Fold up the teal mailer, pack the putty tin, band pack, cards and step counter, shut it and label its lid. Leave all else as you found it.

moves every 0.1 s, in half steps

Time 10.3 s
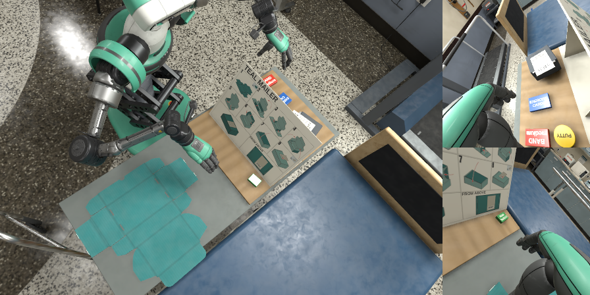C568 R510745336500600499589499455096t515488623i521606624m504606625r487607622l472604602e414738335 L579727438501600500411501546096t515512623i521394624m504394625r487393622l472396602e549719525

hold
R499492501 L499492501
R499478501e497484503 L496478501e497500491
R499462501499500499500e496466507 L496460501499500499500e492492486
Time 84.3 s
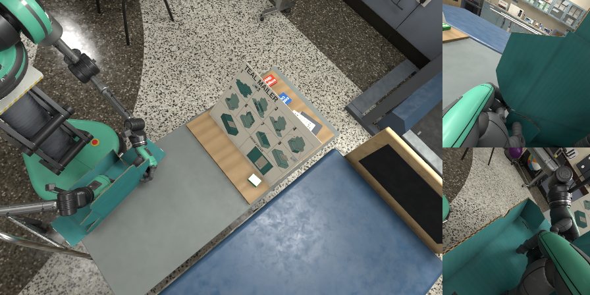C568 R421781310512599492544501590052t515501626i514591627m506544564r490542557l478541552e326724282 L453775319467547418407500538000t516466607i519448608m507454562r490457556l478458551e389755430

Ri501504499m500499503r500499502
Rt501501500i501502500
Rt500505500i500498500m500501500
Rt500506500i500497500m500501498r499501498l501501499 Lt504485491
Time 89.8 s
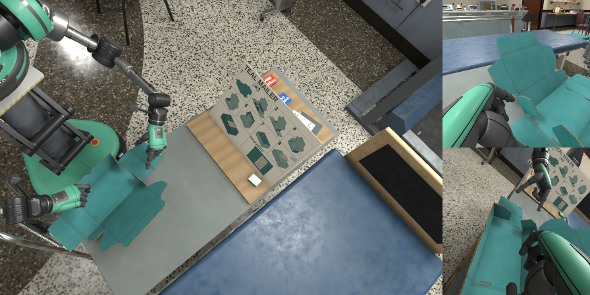C568 R404758297503600499582498557031t515515608i516578608m506543574r490540566l479539560e302712272 L455760341450579466453508588063t515506625i515400625m507457574r490460566l479461560e414739440

R499500501
hold
L500498500
hold
L499498501
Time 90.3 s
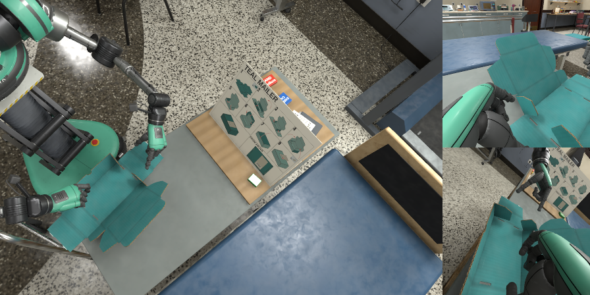C568 R404758297502600499582499557031t515515608i516579608m506543574r490540566l479539560e302712272 L455759341450579466453508588063t515506625i515400625m507457574r490460566l479461560e414739440

L499498501
hold
hold
Re500508503
Re499526511
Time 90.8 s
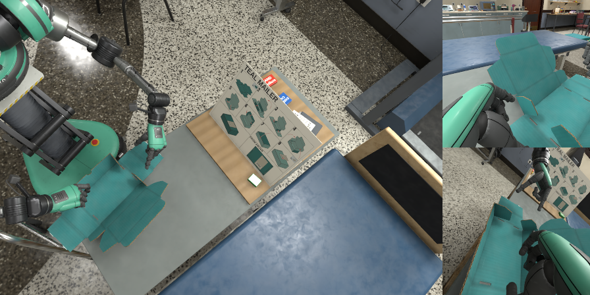C568 R404758297503600499582498557031t515515608i516579608m506543574r490540566l479539560e302712272 L455759341450579466453508588063t515506625i515400625m507457574r490460566l479461560e414739440

Re499540517
Re502546520
R500500500e505550523
Re506550527
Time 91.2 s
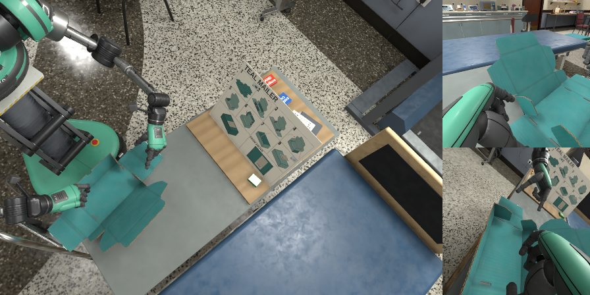C568 R404758297503600499582498558031t515515608i516579608m506543574r490540566l479539560e302722276 L455759341450579466453508588063t515506625i515400625m507457574r490460566l479461560e414739440

Re507550531
Re507540526
hold
hold
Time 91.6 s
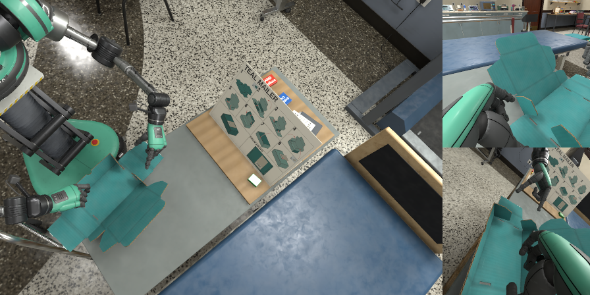C568 R404758297503600499582498557031t515515608i516579608m506543574r490540566l479539560e303730281 L455759341450579466453508588063t515506625i515400625m507457574r490460566l479461560e414739440

hold
hold
R464506490507530493500 L481480515511524482500
R429512481515558487500 L462462529520548466500
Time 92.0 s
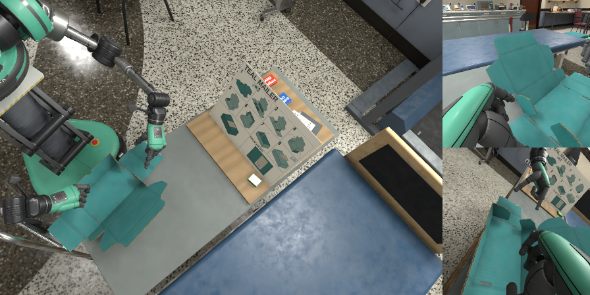C568 R402759296504600501586496551031t515515608i516579608m506543574r490540566l479539560e298729281 L454758342451583471459508591063t515506625i515400625m507457574r490460566l479461560e415738441

R420514478517564480500e350448504 L452460519519554461500
R439516477515554478500e378438508 L453476496513548467500
R455518474514548479500e404446514 L461488481507542469500
R460518482512544481500e419472530 L467494473504538472500
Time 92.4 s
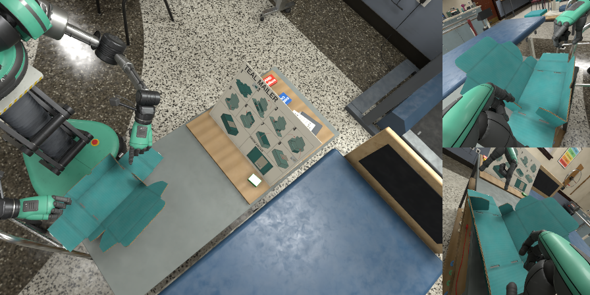C568 R388761291521597507597478510031t516515608i516579608m506543574r490540566l479539560e271718283 L445753344470595495495504600063t515506625i515400625m507457574r490460566l479461560e419733439

R455518503511540482500e420518564 L468500467501534477500
R444514516509536483500e420552602 L468500462497530481500
R437514520509536486500e423552621 L469504460495528483500
R437516520508536488500e429532621 L472504460494526481500
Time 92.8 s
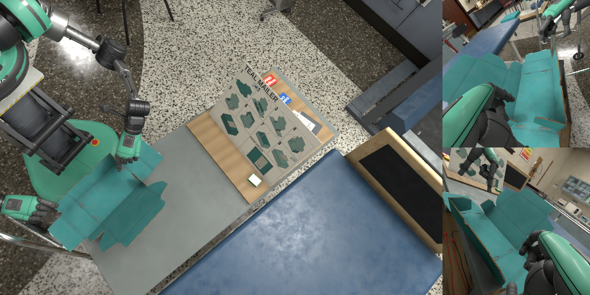C568 R378764293536593507592466481031t516515608i516579608m506543574r490540566l479539560e254724301 L439753336484599500519503598063t515506625i515400625m507457574r490460566l479461560e420732432

R455512516505526490500e452514590 L463508447491534476500
R480508508503512497500e480506543 L448512425492550467500
Re498502507 L450528424492550467500
L460558441493538474500
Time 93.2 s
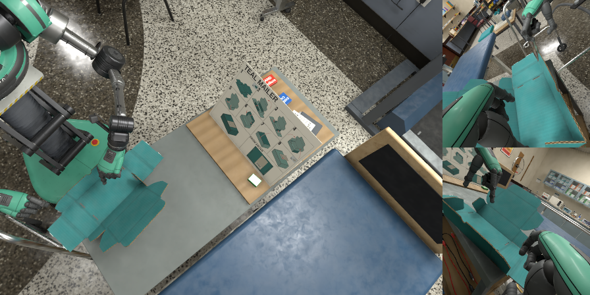C568 R373766295541591504588462470031t516515608i516579608m506543574r490540566l479539560e248726313 L431757322505600496549501587063t515506625i515400625m507457574r490460566l479461560e419731420

R500502500500500500500 L477586469494522484500
L491600490
L499590501499500499500
L500564503
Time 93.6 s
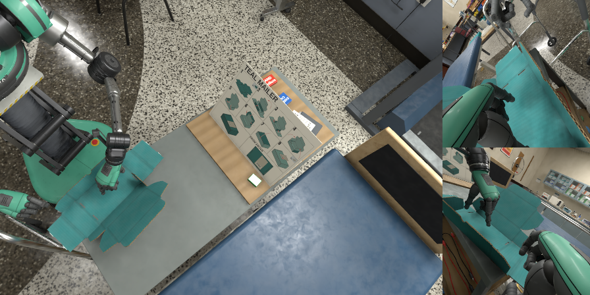C568 R373766295541591504588462470031t516515608i516579608m506543574r490540566l479539560e248726313 L428776318512599493558499582063t515506625i515400625m507457574r490460566l479461560e415736418

L499544501
L499540501
L501530501
Lt500496501i500502501l500500499
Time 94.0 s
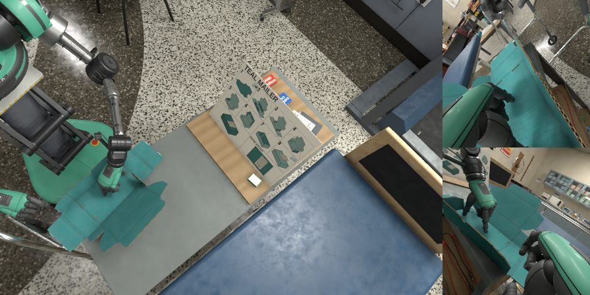C568 R372766295541591504587462470031t516515608i516579608m506543574r490540566l479539560e248726313 L428781318512599491557500582064t514508624i514400626m507457574r490460566l479461560e413737419

L503528503t501490502i501507502m500500497r500500497l500500498
Lt501485503i501512503l501500497
Lm500500497r500500497
Lm500500497r500500497l501500497
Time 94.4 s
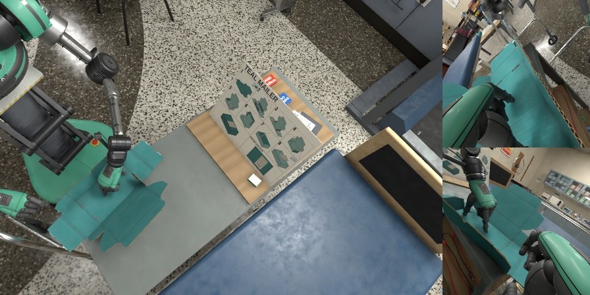C568 R372766295541591504587462470031t516515608i516579608m506543574r490540566l479539560e248726313 L427781317512599491558501582063t514507624i514401626m507457571r490460563l479461557e413738419

Lt501484503i501513503m500500497r500500497
R506500495 Lt501482503i501515503m500500497r500500497l500500498
Lm500500497r500500497l500500498
R504502496 Lt501481503i501515503m500500497l500500498
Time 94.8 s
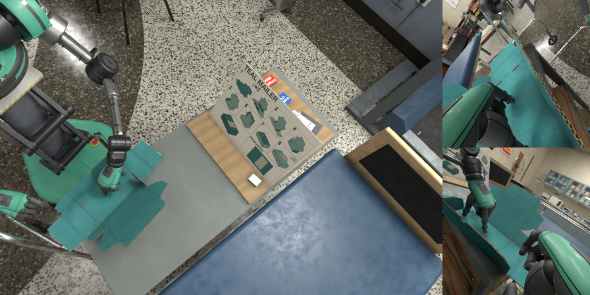C568 R373766295541591504587462470031t516515608i516579608m506543574r490540566l479539560e248726312 L427781317512599491558501582062t514507625i514403626m507457567r491460559l479461554e413738419

Lm500500497r499499497l500499498
Lm500500497
Re500494494 Li502514502m500499498l500499499
Re498476474
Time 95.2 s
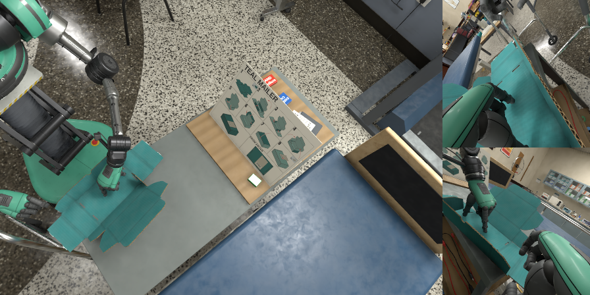C568 R373766295541591504587462470031t516515608i516579608m506543574r490540566l479539560e248726312 L427781317512599491558501582061t514505625i514403626m507456564r490459557l479460552e413738418

Re498460456 Lt502483502m500499499r500499499l500499499
R503502497e500454452
Re502454455 Lt501486502i501512502m500499499r500499499l500499499
Re505456458 Lt501488502i501510502r500498499
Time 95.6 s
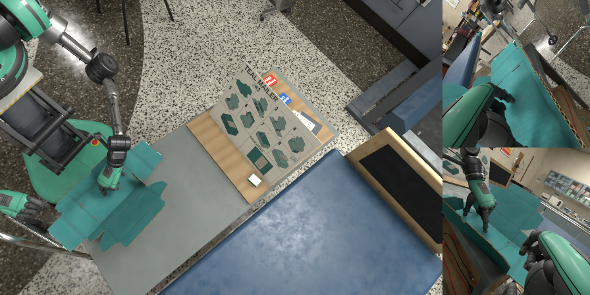C568 R373766295541591504587462470031t516515608i516579608m506543574r490540566l479539560e248717303 L427781317512599491558500582061t514505625i514402626m507455563r490458556l478459551e413738419

R500506500499506501500e505478479 Lt501491502i501507502
R497524508493526495500e490552560 L504528504t501493501i501505501
R495540515488548489500e484614646 L503526503t501494501i501504501m500501501r500500501l501500501
R499542523485556487500e503624691 Lt501491501i501506501m500501502
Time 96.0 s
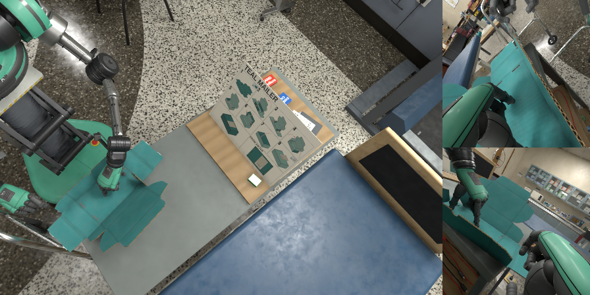C568 R371772297545589489576456452031t516515608i516579608m506543574r490540566l479539560e247725314 L427781317512599491558500582062t514506624i514404626m507455563r490457556l478458551e413738418

R500542524484556485500e524594699 Lt501488502i501508502m500500501
R505548520485550489500e545566681
R520564517488540492500e560552632 Lt502489502i502506501m500499499r500500499l500500499
R534562507492526494500e561544564 Lt502490502
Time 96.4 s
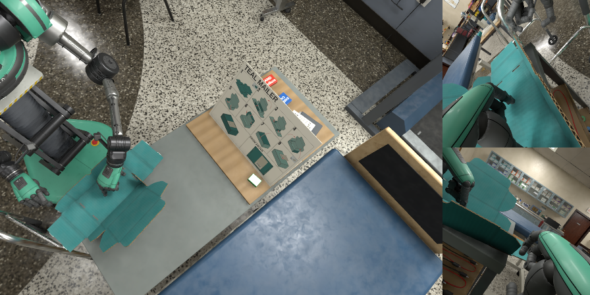C568 R374783300544583466553445435031t516515608i516579608m506543574r490540566l479539560e255742350 L427781317512599491557500582061t513506624i514404626m507455563r490457557l478458551e413738418

R542534489499508499500e543534496 Li502505501
R538504471508492503500e520524436 Li501505501
R533488462519478509500e500506378
R530482467529468514500e495486340
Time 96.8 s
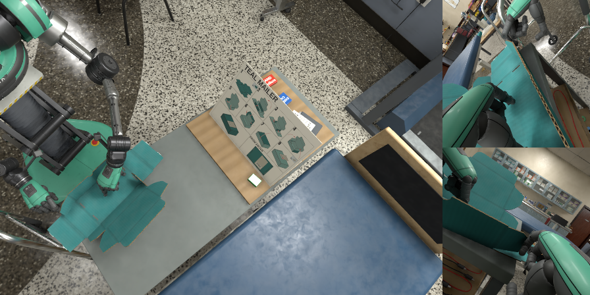C568 R381784295544587477560453435030t516515608i516578608m506543574r490540566l479539560e261747339 L427781317512599491557500582061t514506624i514404626m507455563r490457556l478458551e413738418

R531476477535464517500i500501500
R530476489537464523500
R530476494537466526500
R523480495533472524500
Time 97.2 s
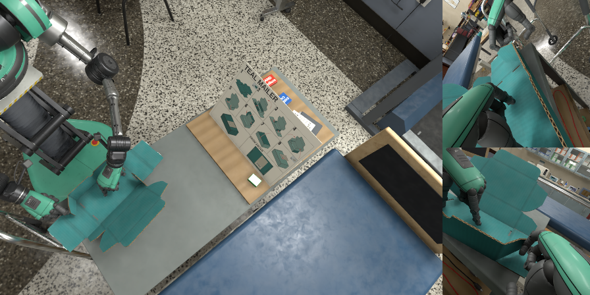C568 R386779294531595509581480444031t516515608i516579608m506543574r490540566l479539560e265737303 L427781317512599491558500582062t514506624i514405626m507455563r490457556l478458551e413738418

R513488496519484515500
hold
hold
hold
hold
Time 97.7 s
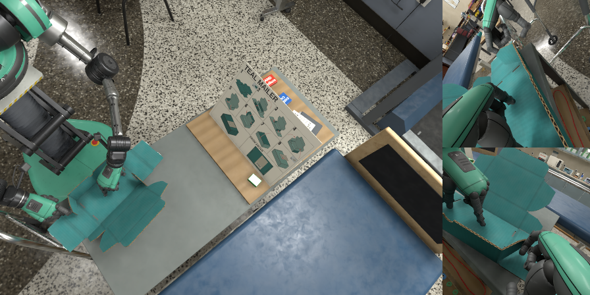C568 R387778295526595516584486447031t516515608i516579608m506543574r490540566l479539560e268732295 L427781317512599491558500582061t514506624i514405626m507455563r490457556l478458551e413738418

hold
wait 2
R514496512510496502500
R527490524518492502500
R531490528517492501500
